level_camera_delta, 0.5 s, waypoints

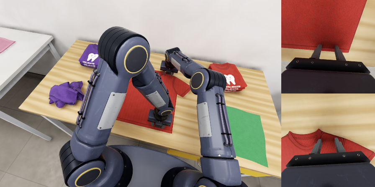R 187 706 639, 6 96 26, 97 0 -25, 44. L 92 707 270, 0 100 0, 97 0 -25, 44. Base. Head 14 56. Camera 1551, 0 83 56, 100 0 0

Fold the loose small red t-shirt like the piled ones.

R500508502 L499506500 B500500500
